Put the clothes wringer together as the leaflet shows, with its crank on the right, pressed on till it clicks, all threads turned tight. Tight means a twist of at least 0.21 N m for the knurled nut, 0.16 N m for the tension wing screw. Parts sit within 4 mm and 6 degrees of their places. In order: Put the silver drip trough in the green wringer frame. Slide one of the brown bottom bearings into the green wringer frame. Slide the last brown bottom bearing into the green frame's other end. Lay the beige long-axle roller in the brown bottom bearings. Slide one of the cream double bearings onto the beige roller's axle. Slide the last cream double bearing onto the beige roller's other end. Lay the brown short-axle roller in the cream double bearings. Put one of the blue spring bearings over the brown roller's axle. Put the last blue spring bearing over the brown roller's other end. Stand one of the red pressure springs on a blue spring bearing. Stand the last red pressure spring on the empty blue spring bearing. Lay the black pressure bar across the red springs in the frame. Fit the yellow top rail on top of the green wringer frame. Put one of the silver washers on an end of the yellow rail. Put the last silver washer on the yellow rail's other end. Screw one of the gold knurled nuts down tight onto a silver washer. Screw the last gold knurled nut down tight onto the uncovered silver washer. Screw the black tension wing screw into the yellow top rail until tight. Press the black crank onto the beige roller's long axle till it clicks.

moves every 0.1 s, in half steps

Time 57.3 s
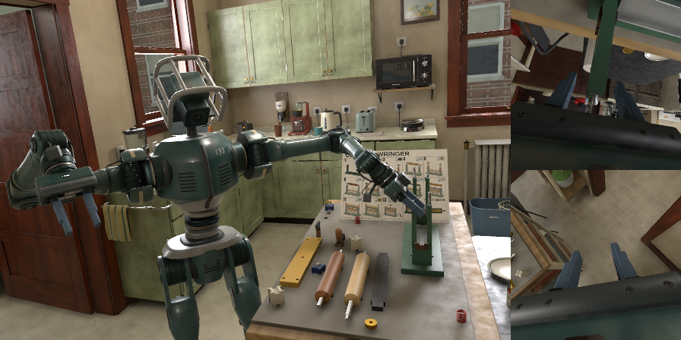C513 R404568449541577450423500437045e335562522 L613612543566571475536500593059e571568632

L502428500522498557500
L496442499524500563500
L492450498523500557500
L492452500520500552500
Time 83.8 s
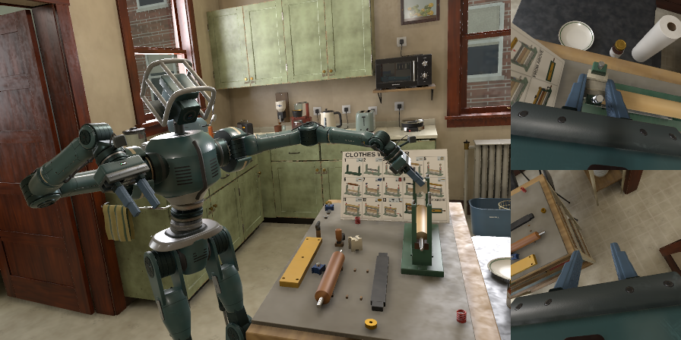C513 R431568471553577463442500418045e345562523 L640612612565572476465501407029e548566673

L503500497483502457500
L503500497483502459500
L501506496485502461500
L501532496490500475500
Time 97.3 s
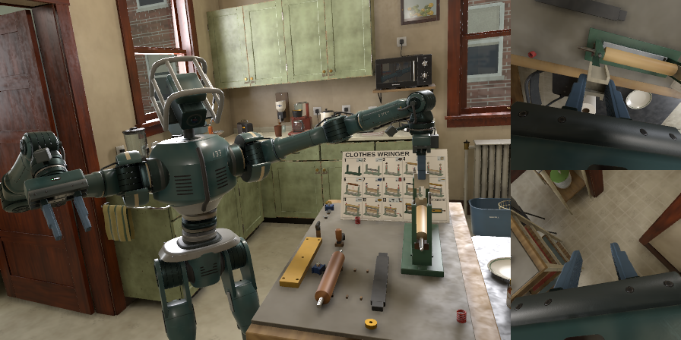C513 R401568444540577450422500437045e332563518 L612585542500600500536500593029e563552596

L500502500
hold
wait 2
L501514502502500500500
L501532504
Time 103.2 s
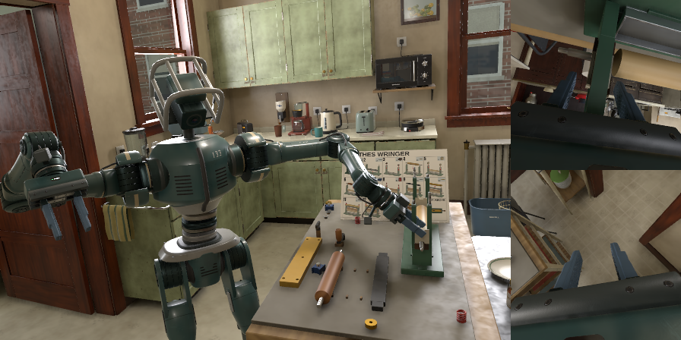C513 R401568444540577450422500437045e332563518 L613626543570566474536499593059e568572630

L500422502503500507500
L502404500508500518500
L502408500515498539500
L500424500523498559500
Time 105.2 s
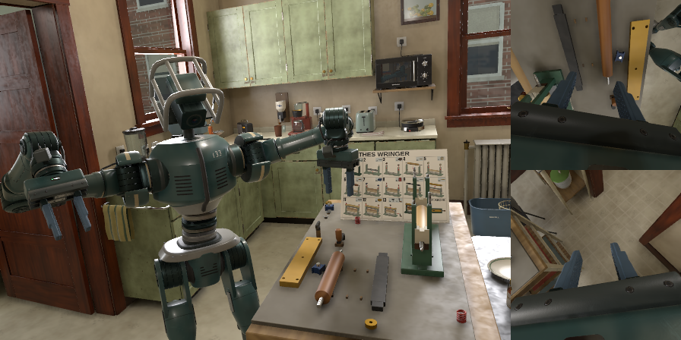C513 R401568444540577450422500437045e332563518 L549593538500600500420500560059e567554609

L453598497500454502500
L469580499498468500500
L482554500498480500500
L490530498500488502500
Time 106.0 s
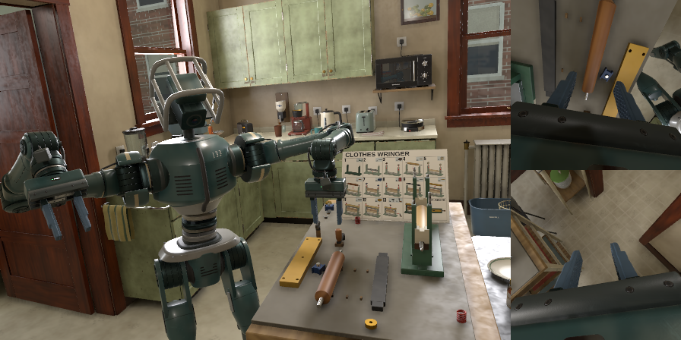C513 R401568444540577450422500437045e332563518 L541611537499600500407499536059e568560607

L500550502
L501572502
L501580502e502520499
L500586502
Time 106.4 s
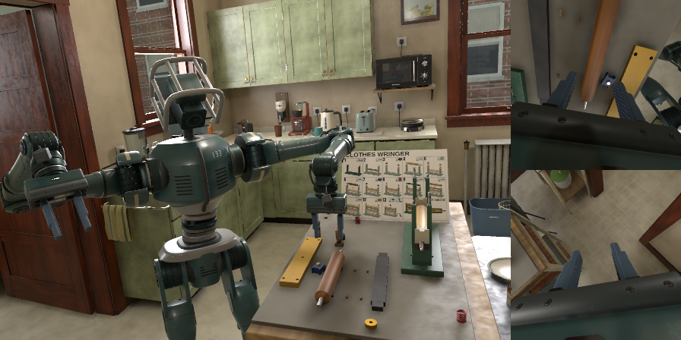C513 R401568444540577450422500437045e332563518 L541625538499600501407499536059e568564607

L500586502
L499586504499502498500
L500580502
L500566502
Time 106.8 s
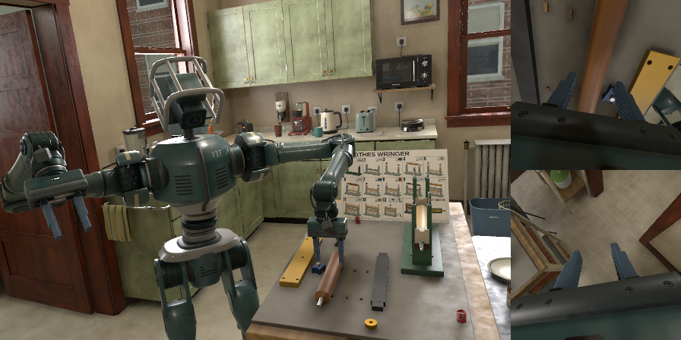C513 R401568444540577450422500437045e332563518 L540644538500600500407500537059e568570605

L500552500
L500542500
L500536500
L502524500e498504491
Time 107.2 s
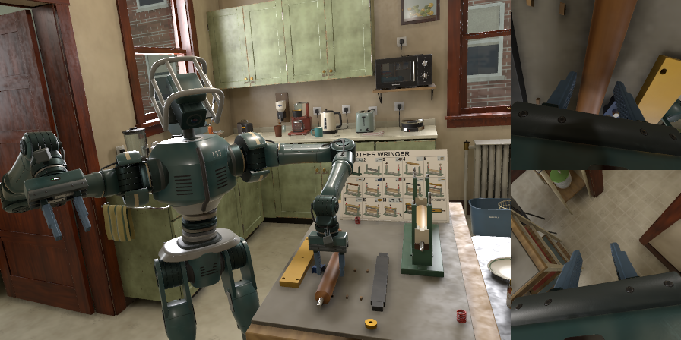C513 R401568444540577450422500437045e332563518 L540654538500600500407500536059e568574604

L500516500e499496494
Le500500500
hold
hold
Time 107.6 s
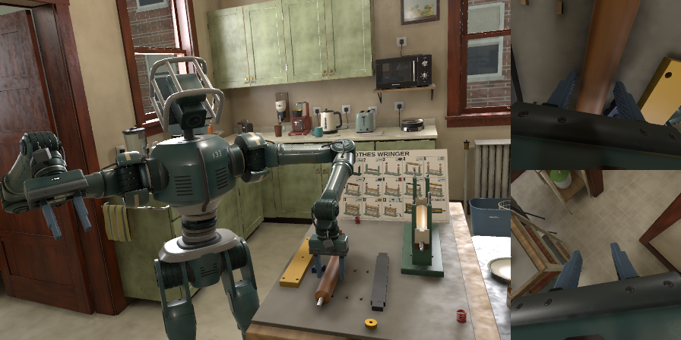C513 R401568444540577450422500437045e332563518 L540656538500600500407500536059e568574603

hold
L500500500500500500492
hold
L500500500500500500492
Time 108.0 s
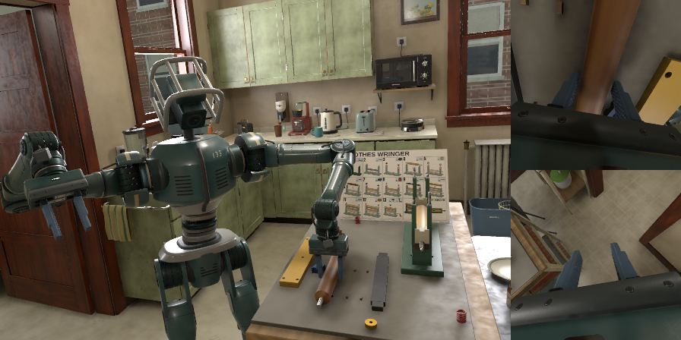C513 R401568444540577450422500437045e332563518 L540656538500600500407500536048e568574603

L500500500500500500492
L500500500500500500492
L500500500500500500492
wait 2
L500498500
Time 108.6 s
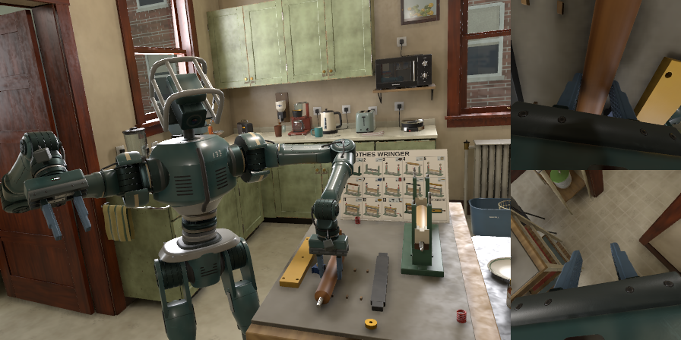C513 R401568444540577450422500437045e332563518 L541656538500600500407501536043e568574603

L500486500
L502466500
L513428505
L530396513
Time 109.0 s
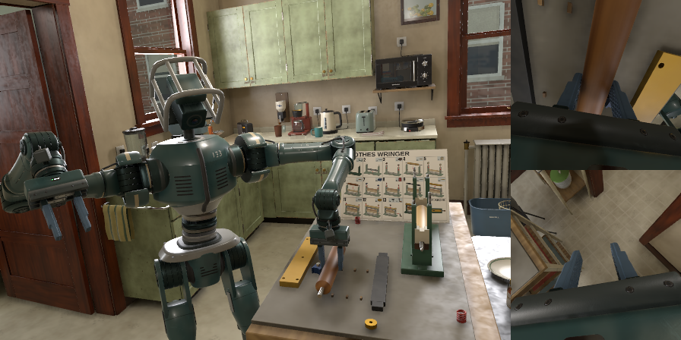C513 R401568444540577450422500437045e332563518 L542649539500600500407500537043e568572606

L550384524
L568388533
L587402541e500480568
L600414546e497484563
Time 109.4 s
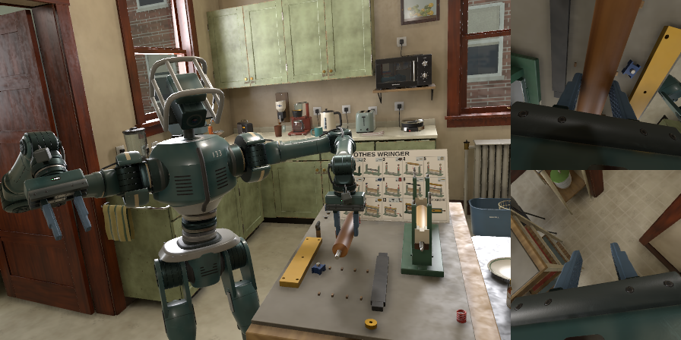C513 R401568444540577450422500437045e332563518 L559623547500600500407500537043e569566620

L607422550
L607424550
L607424550502498500500
L607422550
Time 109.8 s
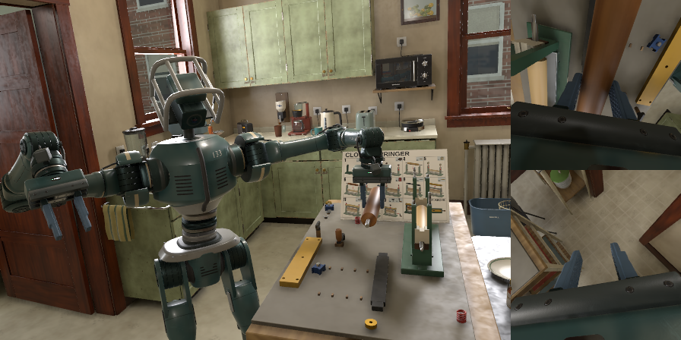C513 R401568444540577450422500437045e332563518 L582608558499600500407499536043e568566630

L607422550
L609424553
L611434553
L609448551
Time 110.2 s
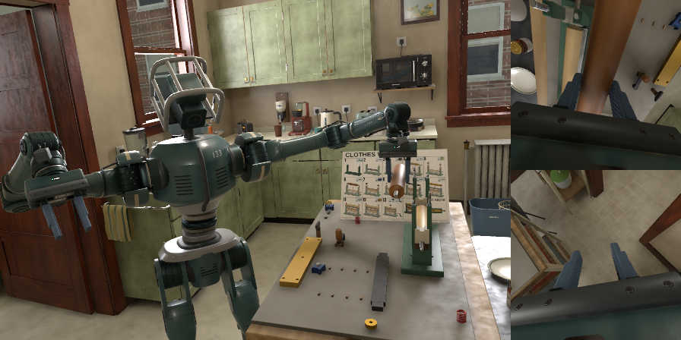C513 R401568444540577450422500437045e332563518 L606593569499600500407499536043e568563630

L605476550e501476471
L596500545
L572510534
L542510520
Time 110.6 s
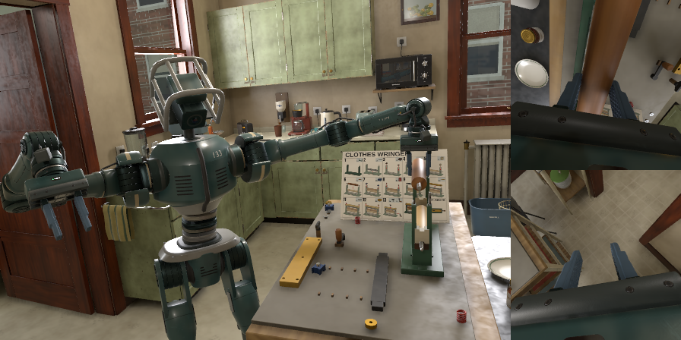C513 R401568444540577450422500437045e332563518 L624593577499600500407499536043e568560623

L519504509
L506500501
hold
hold
hold
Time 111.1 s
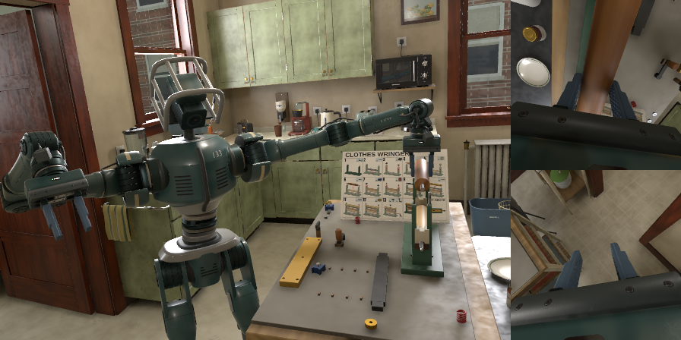C513 R401568444540577450422500437045e332563518 L626594578500600500407500536043e568560622

hold
L498494500
L496494499
hold
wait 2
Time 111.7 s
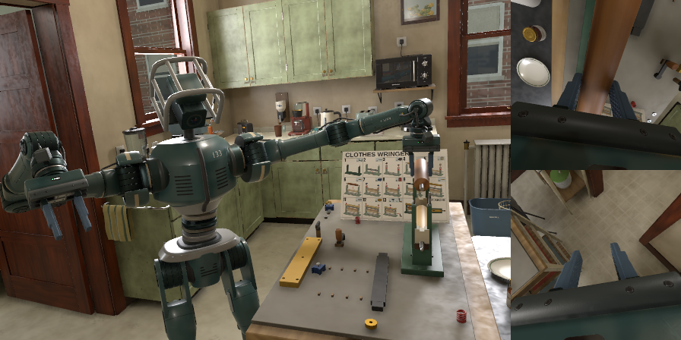C513 R401568444540577450422500437045e332563518 L625594578500600500407500536043e568560622

Re497492503 L501510502e503498505
L501528504502502500500e499504514
L501552506
L499568504
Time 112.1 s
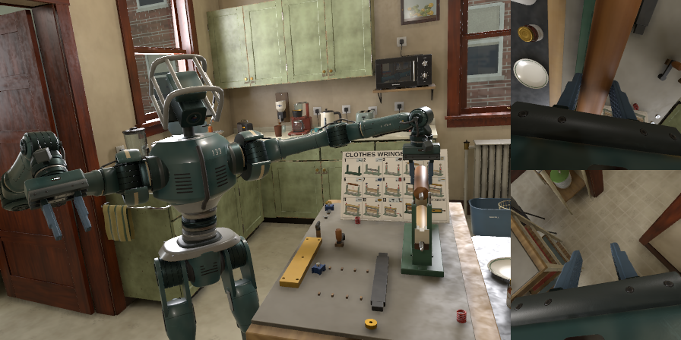C513 R401568444540577450422500437045e332562518 L626603579500600501407499537043e569561625

L500576500
L498574500
L498572501
L500566502
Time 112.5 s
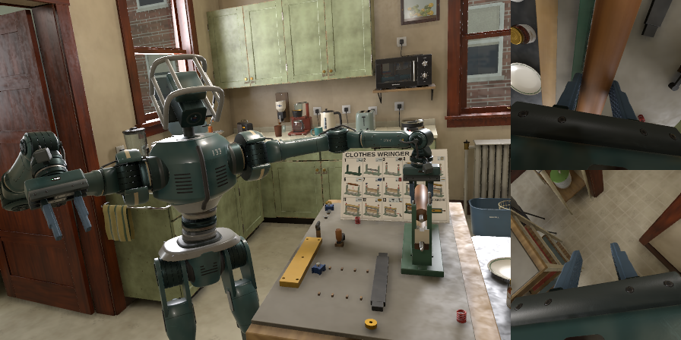C513 R401568444540577450422500437045e332562518 L626620579500600501407499537043e569567627

L500544500
L500522500
L498508500
L498504500
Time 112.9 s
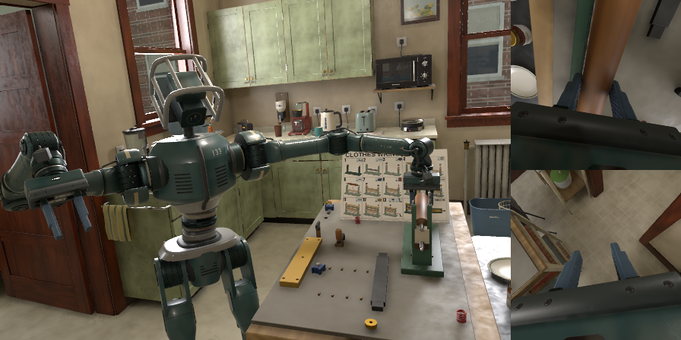C513 R401568444540577450422500437045e332562518 L626626578499600500407499537043e569568628

hold
hold
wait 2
L500500502500500498512
hold
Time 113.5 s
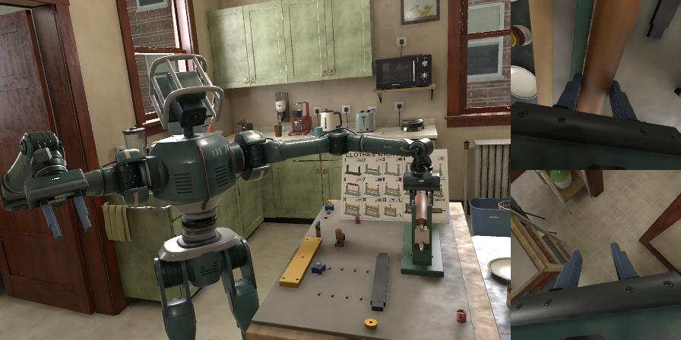C513 R401568444540577450422500437045e332562518 L626626579500600500407500537047e569569628

hold
hold
L500486500
L500458498
